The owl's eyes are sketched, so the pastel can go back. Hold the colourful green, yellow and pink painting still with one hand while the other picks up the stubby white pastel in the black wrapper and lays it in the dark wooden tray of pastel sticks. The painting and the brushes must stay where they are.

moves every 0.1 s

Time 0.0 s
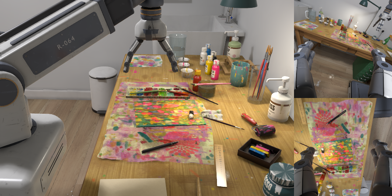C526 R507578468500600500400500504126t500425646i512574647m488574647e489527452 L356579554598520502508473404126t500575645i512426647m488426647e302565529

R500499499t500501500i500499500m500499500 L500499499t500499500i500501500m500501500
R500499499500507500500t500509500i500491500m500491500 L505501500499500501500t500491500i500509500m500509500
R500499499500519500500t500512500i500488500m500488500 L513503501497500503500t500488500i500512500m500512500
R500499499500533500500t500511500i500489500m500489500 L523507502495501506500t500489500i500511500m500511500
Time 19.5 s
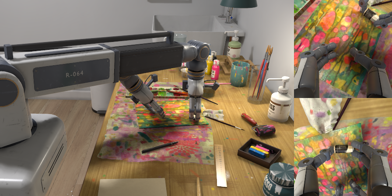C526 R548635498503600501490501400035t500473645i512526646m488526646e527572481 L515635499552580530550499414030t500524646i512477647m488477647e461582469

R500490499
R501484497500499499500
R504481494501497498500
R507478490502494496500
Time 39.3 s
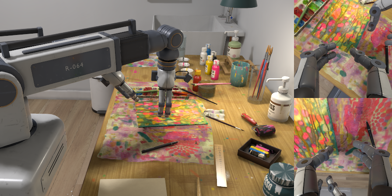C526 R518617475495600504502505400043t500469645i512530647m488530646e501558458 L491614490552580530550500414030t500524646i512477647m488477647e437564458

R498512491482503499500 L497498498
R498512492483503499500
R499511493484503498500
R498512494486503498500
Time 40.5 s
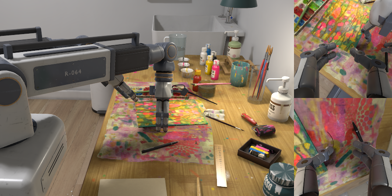C526 R517630469498594466493466406043t500469645i512530647m488530646e500571472 L490614489552580530550500414030t500524646i512477647m488477647e436564458

hold
hold
hold
hold
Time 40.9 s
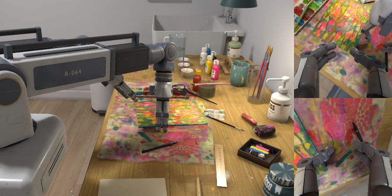C526 R517630469498594466493466406043t500469645i512530647m488530646e500571472 L490614489552580530550500414030t500524646i512477647m488477647e436564458

hold
hold
hold
R499503499
R499506499501500500500
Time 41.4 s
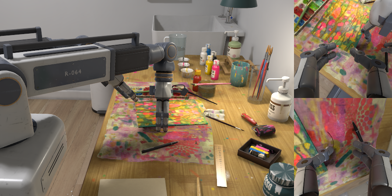C526 R517631469498594466493466406043t500469645i512530647m488530646e500571472 L490614489552580530550500414030t500524646i512477647m488477647e436564458

R499506499
R500503500
R500502500
hold
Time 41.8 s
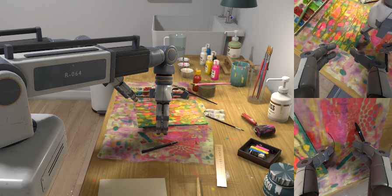C526 R517633469497594466493466406043t500469645i512530647m488530646e501573472 L490614489552580530550500414030t500524646i512477647m488477647e436564458

hold
hold
hold
hold
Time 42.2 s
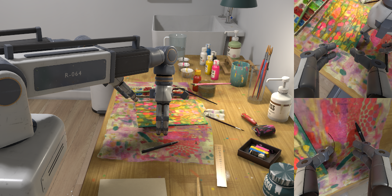C526 R517633469497594466493466406043t500469645i512530647m488530646e501573472 L490614489552580530550500414030t500524646i512477647m488477647e436564458

hold
hold
hold
hold
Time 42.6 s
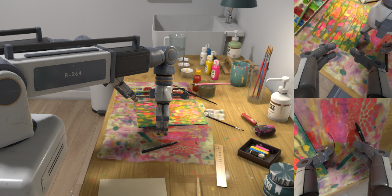C526 R517633469497594467493466406043t500469645i512530647m488530646e501573472 L490614489552580530550500414030t500524646i512477647m488477647e436564458

hold
hold
hold
hold
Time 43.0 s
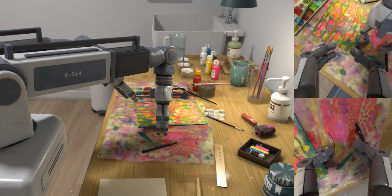C526 R517633469497594467493466406043t500469645i512530647m488530646e501573472 L490614489552580530550500414030t500524646i512477647m488477647e436564458

hold
hold
hold
hold
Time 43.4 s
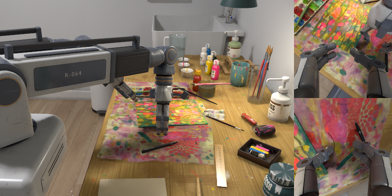C526 R517633469497594467493466406043t500469645i512530647m488530646e501573472 L490614489552580530550500414030t500524646i512477647m488477647e436564458

hold
hold
hold
hold
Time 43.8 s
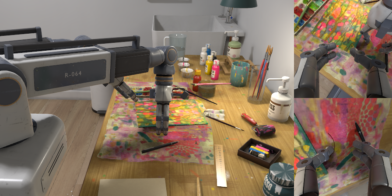C526 R517633469497594467493466406043t500469645i512530647m488530646e501573472 L490614489552580530550500414030t500524646i512477647m488477647e436564458

hold
hold
hold
hold
hold
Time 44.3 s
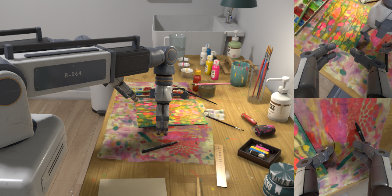C526 R517633469497594467493466406043t500469645i512530647m488530646e501573472 L490614489552580530550500414030t500524646i512477647m488477647e436564458

hold
R499499499
hold
hold
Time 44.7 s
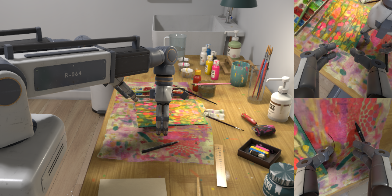C526 R517633469497594467493466406043t500469645i512530647m488530646e501573472 L490614489552580530550500414030t500524646i512477647m488477647e436564458

R499499500
hold
hold
hold
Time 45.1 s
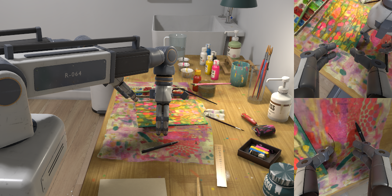C526 R517634469497594467493466406043t500469645i512530647m488530646e501574472 L490614489552580530550500414030t500524646i512477647m488477647e436564458

hold
hold
hold
hold
hold
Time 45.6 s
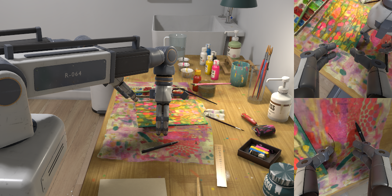C526 R517634469497594467493466406043t500469645i512530647m488530646e501574472 L490614489552580530550500414030t500524646i512477647m488477647e436564458

R499499500
R499500500
hold
hold
R499499499
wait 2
R499499497t500499501
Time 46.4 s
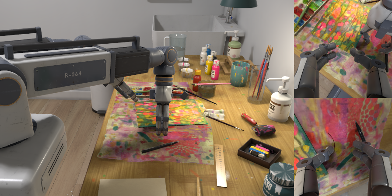C526 R517634469498594467493467406043t500470645i512530647m488530646e501574472 L490614489552580530550500414030t500524646i512477647m488477647e436564458

R499498496t500498501
R498499494
R498499493
R498500491t500501500
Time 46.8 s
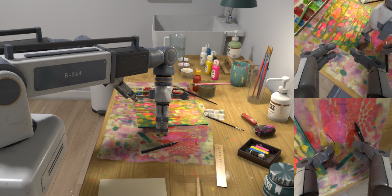C526 R517633468498594467493467406045t500468646i512530647m488530646e500573470 L490614489552580530550500414030t500524646i512477647m488477647e436564458

R499500491
R499500490t500502500
R499500490t500502500
R498500489
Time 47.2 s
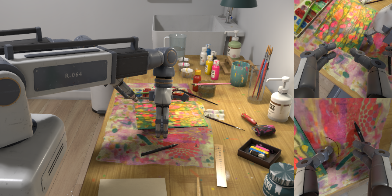C526 R517633464498594467493467406045t500468646i512530647m488530646e500573467 L490614489552580530550500414030t500524646i512477647m488477647e436564458

R498500490t500503500
R499500490
R499499491
R499499492t500502499
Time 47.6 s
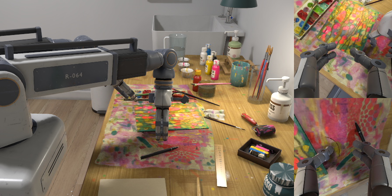C526 R517633461498594467493467406043t500469646i512530647m488530646e499573464 L490614489552580530550500414030t500524646i512477647m488477647e436564458

R499499495
R499499497t500499500
hold
hold
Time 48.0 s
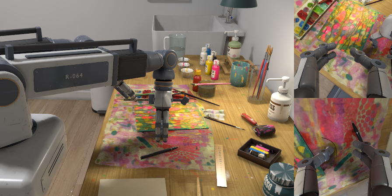C526 R517634459498594467493466406042t500470645i512530647m488530646e499573463 L490614489552580530550500414030t500524646i512477647m488477647e436564458

hold
Rt500499500
hold
hold
R499499500
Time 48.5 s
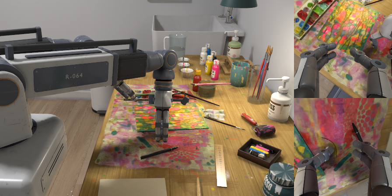C526 R517634459498594467493466406043t500470645i512530647m488530646e499573463 L490614489552580530550500414030t500524646i512477647m488477647e436564458

R499499501t500498500
R499499502
R499499504
R499499505
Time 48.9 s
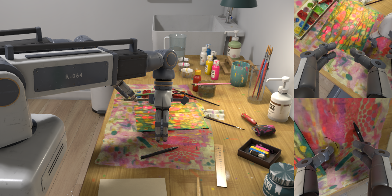C526 R516634460498594466493466406043t500470645i512530647m488530646e499573464 L490614489552580530550500414030t500524646i512477647m488477647e436564458

R500499506
R500499506
R500499506
R499499505t500497501
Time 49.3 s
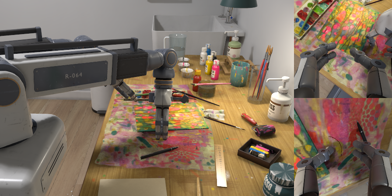C526 R517634463497594466493466406042t500470645i512530647m488530646e500574466 L490614489552580530550500414030t500524646i512477647m488477647e436564458

R499499504
hold
hold
Rt500496501
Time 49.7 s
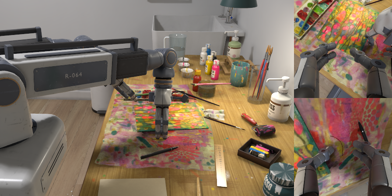C526 R517634463497594467493466406042t500471645i512530647m488530646e500574467 L490614489552580530550500414030t500524646i512477647m488477647e436564458

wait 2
Rt500495500
hold
R500500500
Rt500496501
R500500502
